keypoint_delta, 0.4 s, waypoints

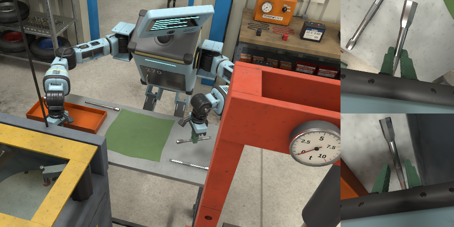R -444 1045 998, -6 99 -16, -31 -17 -93, 30. L 190 982 973, 0 100 1, -27 -1 96, 14. Base. Camera 1072, 5 65 76, 100 -8 0

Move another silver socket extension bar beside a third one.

R500513499 L535498458515501485487501511
